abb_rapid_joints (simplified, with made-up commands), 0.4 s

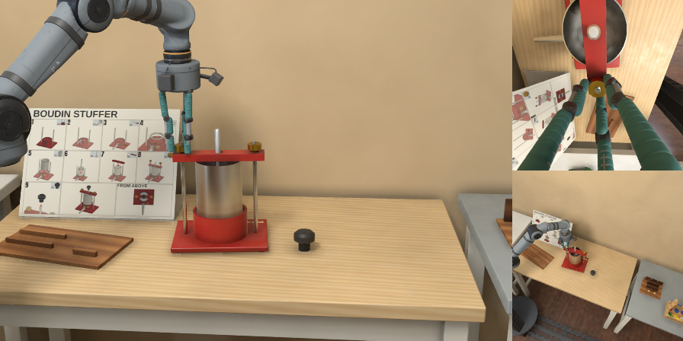R joints 30 8 42 66 -24 85 162, 552 -359 242, 0 0 -100, -70 -71 0, 32. Torso joints 812. Base. Camera -1085 -698 723, 95 9 -31, 9 -100 -1
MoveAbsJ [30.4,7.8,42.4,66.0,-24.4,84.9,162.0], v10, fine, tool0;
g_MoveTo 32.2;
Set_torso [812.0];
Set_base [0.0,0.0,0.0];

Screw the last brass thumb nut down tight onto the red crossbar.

MoveAbsJ [34.6,2.2,42.3,66.2,-24.3,84.8,148.3], v60, fine, tool0;
g_MoveTo 47.2;
Set_torso [813.1];
Set_base [0.0,-0.1,0.0];
